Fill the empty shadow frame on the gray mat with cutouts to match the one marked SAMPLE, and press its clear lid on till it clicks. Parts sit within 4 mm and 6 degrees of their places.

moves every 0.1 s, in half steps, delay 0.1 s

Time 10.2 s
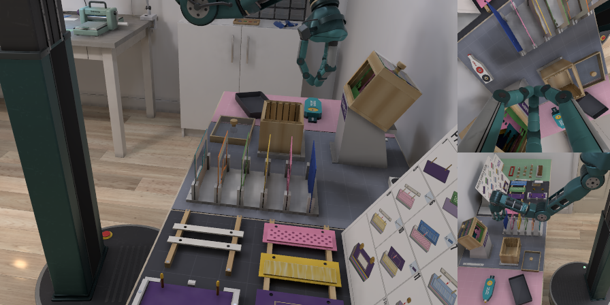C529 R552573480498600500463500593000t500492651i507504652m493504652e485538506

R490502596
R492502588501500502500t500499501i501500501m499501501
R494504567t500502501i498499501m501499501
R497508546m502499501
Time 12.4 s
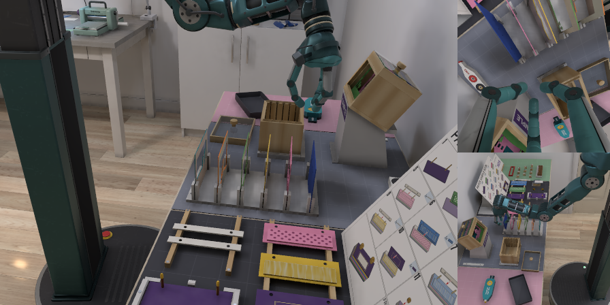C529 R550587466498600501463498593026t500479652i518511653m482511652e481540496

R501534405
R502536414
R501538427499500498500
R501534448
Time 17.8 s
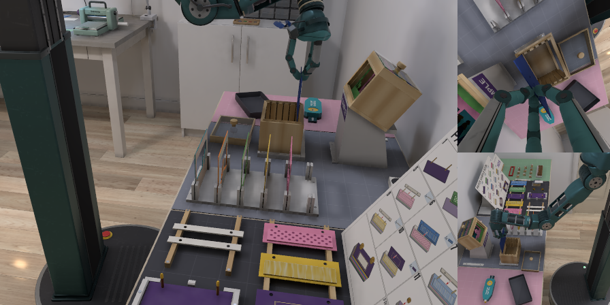C529 R549581505495600500461498592000t500494652i508505653m494504652e482541515

R500554500
R500566500
R500572500
R500564500
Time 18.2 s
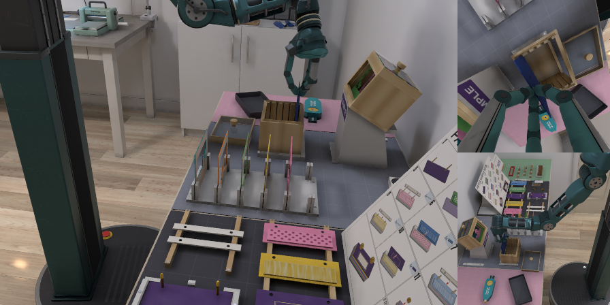C529 R549594505494600500461498592000t500494652i508505653m494504652e480542515

R500552500
R500534500
R500520500500500500500
hold
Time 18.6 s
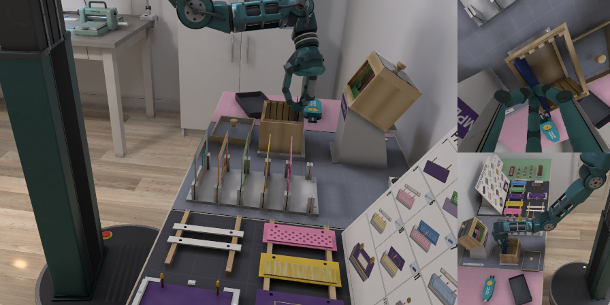C529 R549602505494600500461498592000t500494652i508505653m494504652e480542515

hold
hold
R500500500
Rt500501500i495498496m501500500
Rt500501500i505503500
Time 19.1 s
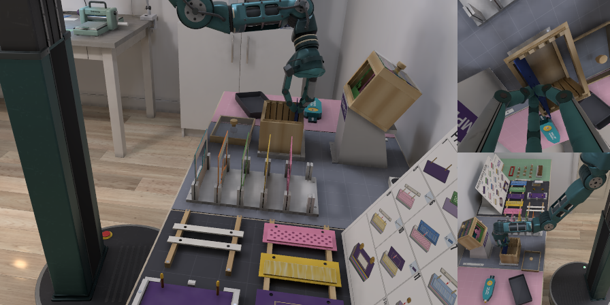C529 R549602505495600500461498592000t500493652i508505653m493504652e480542515

Rt500501500
Rt500501499i505503500m501499499
Ri505503499
Ri505503500
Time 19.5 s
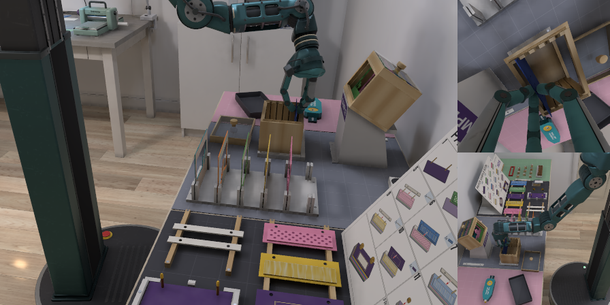C529 R549602505495600500461498592005t500492652i514508653m493504652e480542515

Ri504503500
hold
hold
hold
R500490500t500490500i497498500m492504500
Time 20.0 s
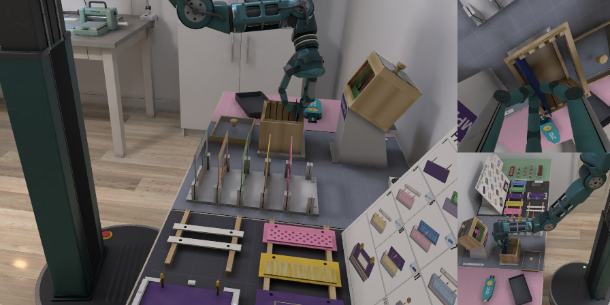C529 R549602505494600500461498592008t500492652i519511653m493504652e480542515

R500476500t500486500i500500499m489506500
R498460494i501500500
R494454484
R483464456
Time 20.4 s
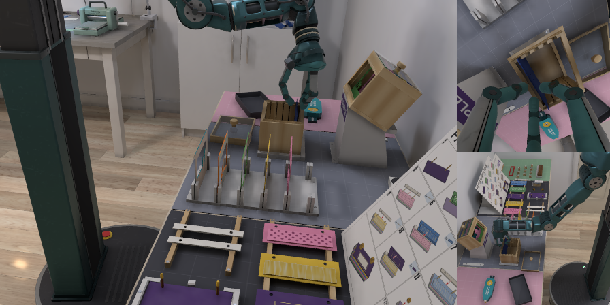C529 R549596503495600500461498592025t500479652i518511652m483510652e479543515

R471478428501502497500
R464492411
R463498409
R462502408499500498500
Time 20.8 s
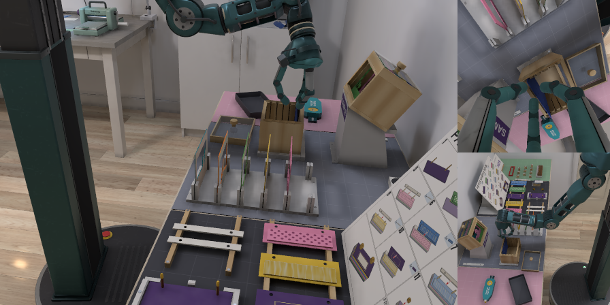C529 R542593487496600501462498592026t500478652i518511652m482511652e473547508

R463502409498500497500
R463502409
R463500409499502498500
R463502409501502497500
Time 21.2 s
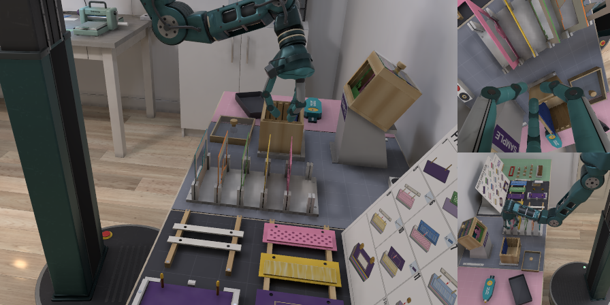C529 R535593469498600500462499592026t500478652i518511652m482511652e467550501

R464504411
R466512417499500498500
R470520426498500497500
R479524447
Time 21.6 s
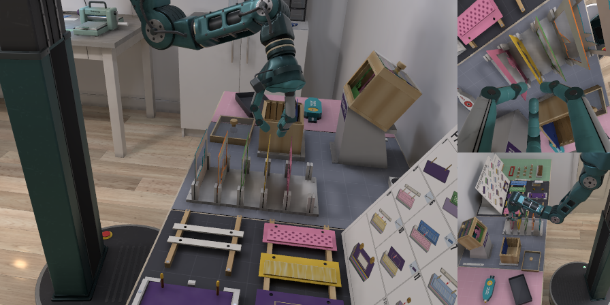C529 R527595451500600500462500593026t500478652i518511652m482511652e462551495

R488522467
R494516484
R497512492
hold
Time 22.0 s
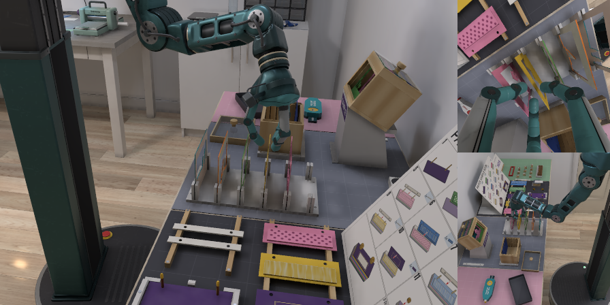C529 R526599447500600500462500593026t500478652i518511652m482511652e461551494

hold
hold
R500508500t500504500i496497500m504498500
R500516500
R500518500t500504500i495497500m504498500
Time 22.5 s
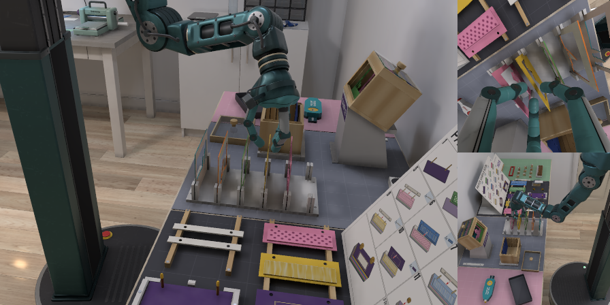C529 R526600447500600500462500593022t500480652i517510653m483510652e461551494

R500514500t500504500i495497500m504498500
R500508500t500504500i495497500m504498500
R500506500t500504500i495497500m504497500
R500502500t500504501i495497500m504497500
